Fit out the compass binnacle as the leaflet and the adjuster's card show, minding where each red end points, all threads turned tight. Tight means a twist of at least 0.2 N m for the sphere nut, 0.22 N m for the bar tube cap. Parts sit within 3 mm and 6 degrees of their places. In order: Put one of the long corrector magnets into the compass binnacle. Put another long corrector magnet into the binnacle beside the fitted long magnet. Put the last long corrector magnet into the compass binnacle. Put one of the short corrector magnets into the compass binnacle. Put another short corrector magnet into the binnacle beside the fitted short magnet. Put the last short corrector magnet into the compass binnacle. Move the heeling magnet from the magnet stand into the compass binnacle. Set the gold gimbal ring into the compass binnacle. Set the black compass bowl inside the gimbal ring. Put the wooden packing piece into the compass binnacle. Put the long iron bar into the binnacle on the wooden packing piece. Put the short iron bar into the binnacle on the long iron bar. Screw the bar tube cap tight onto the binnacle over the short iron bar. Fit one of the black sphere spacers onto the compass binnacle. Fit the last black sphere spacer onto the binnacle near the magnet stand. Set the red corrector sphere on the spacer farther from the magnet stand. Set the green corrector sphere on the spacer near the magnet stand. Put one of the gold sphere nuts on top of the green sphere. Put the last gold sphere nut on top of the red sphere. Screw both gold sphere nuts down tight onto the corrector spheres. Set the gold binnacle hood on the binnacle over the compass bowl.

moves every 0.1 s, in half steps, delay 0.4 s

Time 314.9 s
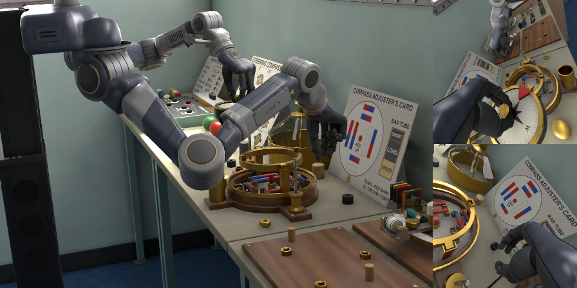C516 R558613617500600499563500578021t515529624i523565626m506565625r490540566l478539560e487595555 L513590682503600497433504574014t515468624i524440626m506440626r490457556l478458551e446565758

L526500445499548498500e559498435
L526506445497548499500e556496430
L524514446499546498500e553496425
L523524449499544498500e546498421
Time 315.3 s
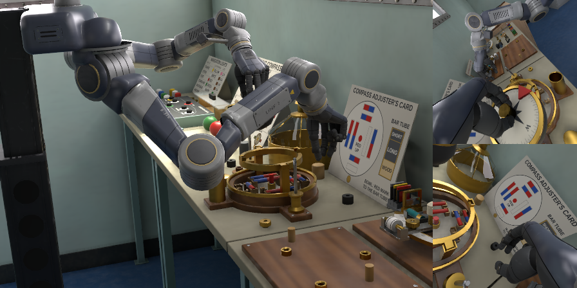C516 R558613617500600499563500578021t515529624i523565626m506565625r490540566l478539560e487595555 L519589669502600495464505593013t516468624i524439626m506440626r490457556l478458551e459565748

L518540457500538500500e535508426
L513552467500528500500e524512439
L506550483499518498500e513514462
L500538496499508498500e503516482
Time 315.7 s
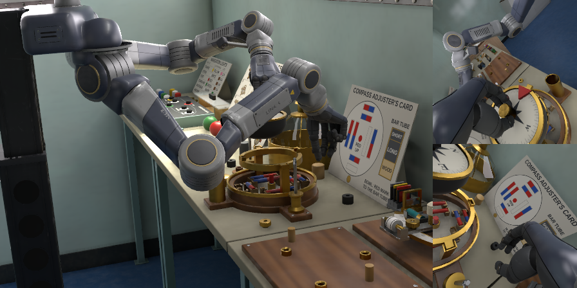C516 R558613617500600499563500578021t515529624i523565626m506565625r490540566l478539560e487595555 L526593656500600494500506600013t515468624i524439626m506440626r490457556l478458551e472565732

L497518502e502508492
hold
hold
hold
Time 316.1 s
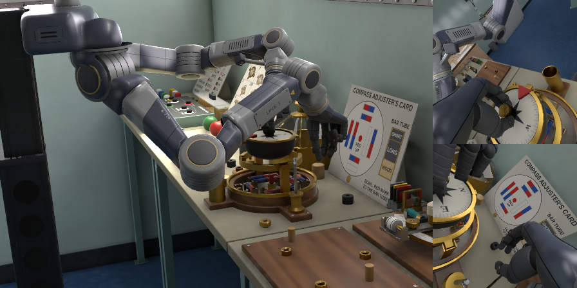C516 R559613617500600499563500578021t515529624i523565626m506565625r490540566l478539560e487595555 L530605648498600493522507597013t515468624i524439626m506440626r490457556l478458551e477568720

hold
hold
L493490504
L491488505
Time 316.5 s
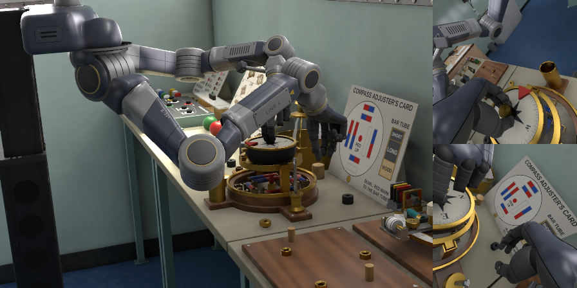C516 R558613617500600499562500578021t515529624i523565626m506565625r490540566l478539560e487595555 L530608649499600493523507597014t516468624i524439626m506440626r490457556l478458551e477570719

hold
hold
hold
L497502502501500497500
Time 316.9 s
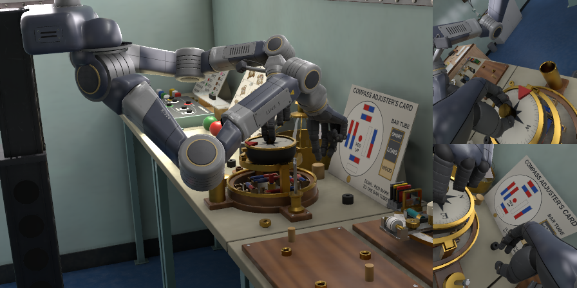C516 R558613617500600499563500578021t515529624i523565626m506565625r490540566l478539560e487595555 L530608649499600493523507597013t516468624i524439626m506440626r490457556l478458551e477570719

L496512505499500494500
L496520505
L497520502
L496512500
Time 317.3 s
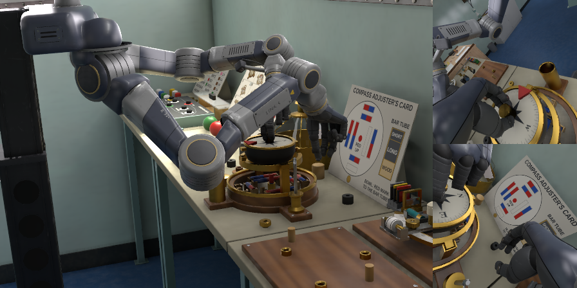C516 R558613617500600499563500578021t515529624i523565626m506565625r490540566l478539560e487595555 L529608649499600493523507597013t516468624i524439626m506440626r490457556l478458551e477570720

hold
hold
L497500502t500489497i499507498m500506498
L497498502t500501500i500501500m500501500
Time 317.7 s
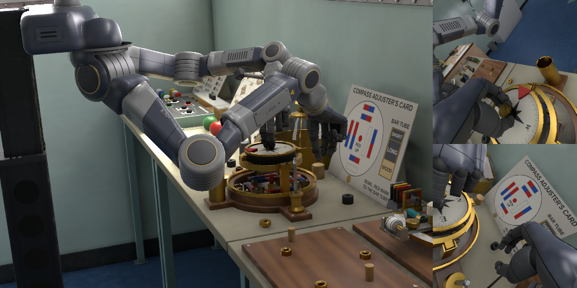C516 R558613617500600499563500578021t515529624i523565626m506565625r490540566l478539560e487595555 L530613649501600493523507597013t516468624i524439626m506440626r490457556l478458551e476573721

Lt500502500i500498500m500498500
Lt500502500i500497500m500497500
Lt500503500i500496500m500496500
L497494502t500507500i500492500m500490500r500501502l500501501
L498468504t500511500i500489500m500488499r500501504l500500503
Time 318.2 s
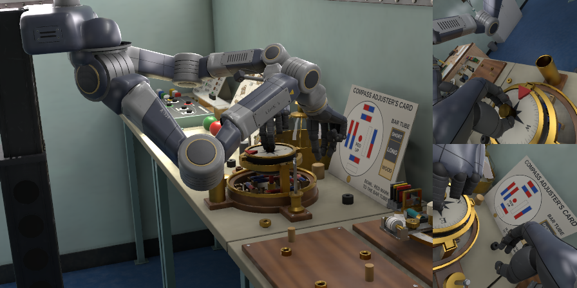C516 R558613617500600499563500578021t515529624i523565626m506565625r490540566l478539560e487595555 L529614649501600493523507597016t515470624i524439626m506440626r490457556l478458551e476574721

L504442507500494500500t500508500l500501503
L519436521502476499500r500501506l501502506e503462517
L537448539503456501500m501498500
L546482550503446501500r500501504l500500503
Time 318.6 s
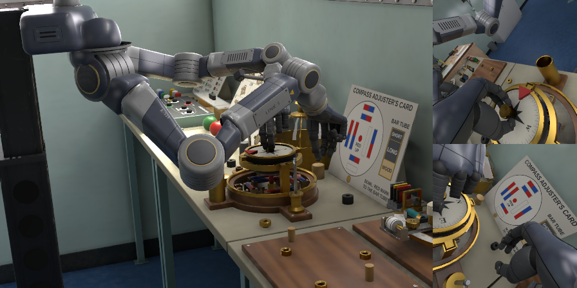C516 R558613617500600499563500578021t515529624i523565626m506565625r490540566l478539560e487595555 L529612649501600493523507597028t515475624i524432626m506432626r490458557l478459552e476574721

L551518551503442501500r500501503l501500502
L554540552504440502500r500500502
L553546550504442502500l501500501e486508520
L550546549503442501500r500500501l500500501e490504518
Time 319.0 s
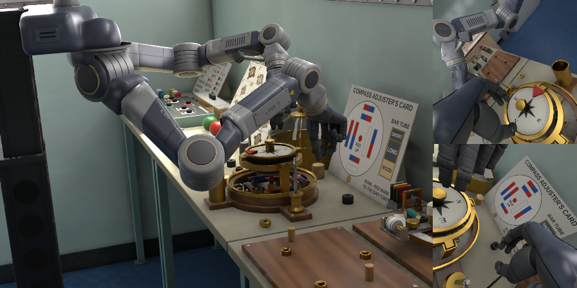C516 R558613617500600500563500578021t515529624i523565626m506565625r490540566l478539560e487595555 L536601655502600495500505600041t515481624i524425626m506425625r490459563l478461558e476567724

L550546549501442502500
L550552549501444502500
L549558548501444502500
L544564543501450502500
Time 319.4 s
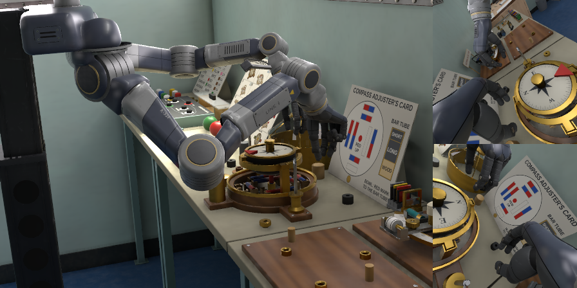C516 R558613617500600499563500578021t515529624i523565626m506565625r490540566l478539560e487595555 L548609666502600498456502590041t515482624i524425626m507425625r490459566l479461559e472569730

L538566536503458501500
L523560523502472499500e506514483
L509550511502486499500
L500528504500494500500
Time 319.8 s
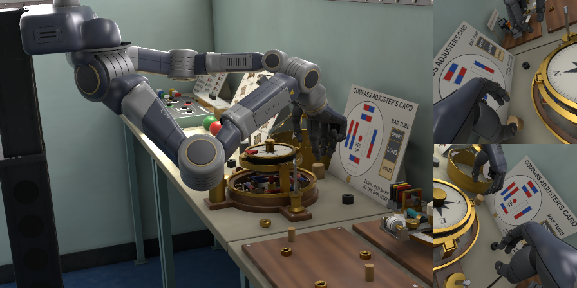C516 R558613617500600499563500578021t515529624i523565626m506565625r490540566l478539560e487595555 L560622677500600499422501563041t515482624i524425626m507425625r490460566l478461560e471571731

hold
hold
hold
hold
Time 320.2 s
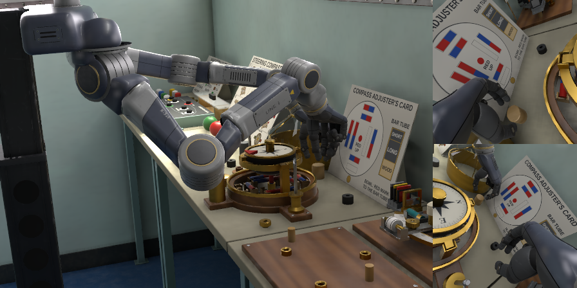C516 R558613617500600499563500578021t515529624i523565626m506565625r490540566l478539560e487595555 L565634682500600500412499548041t515482624i524425626m507425625r490460566l478461560e472575728

L497500499
L499500498
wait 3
L496506500
L496514500
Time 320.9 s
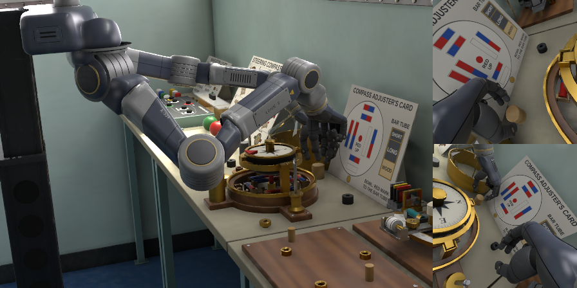C516 R558613617500600499563500578021t515529624i523565626m506565625r490540566l478539560e487595555 L565634681500600500412500548041t515482624i524425626m507425625r490460566l478461560e472575727

L496524500
L498528501
L498518501
hold
hold
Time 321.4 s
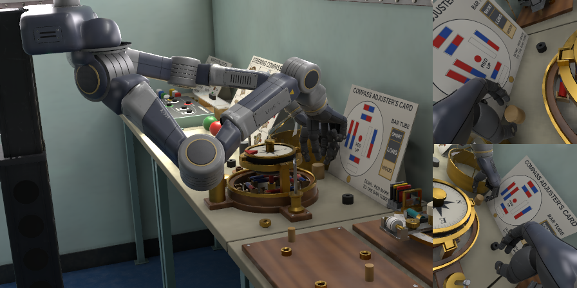C516 R558613617500600499563500578021t515529624i523565626m506565625r490540566l478539560e487595555 L565636681500600500412500548041t515482624i524425626m507425625r490460566l478461560e472576727

hold
L497500502t500495500i500507500m500505500
hold
Li500507500m500505500
